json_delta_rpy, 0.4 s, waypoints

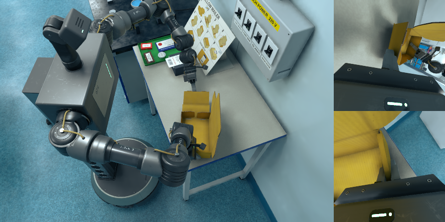R 537 -124 908, 46 0 -89, 2 -100 1, 9. L 507 211 965, 23 -71 -66, 1 -68 74, 0. Base. Camera 485 -594 2121, -9 51 -86, 99 9 -5

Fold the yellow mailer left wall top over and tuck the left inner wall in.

{"right": {"position": {"x": 2.2, "y": -0.5, "z": -13.6}, "rotation": {"roll": 0.1, "pitch": -2.8, "yaw": 0.0}, "grip": 0.08}, "left": {"position": {"x": 2.6, "y": -40.6, "z": 21.9}, "rotation": {"roll": -0.7, "pitch": -0.1, "yaw": 0.0}, "grip": 0.01}}
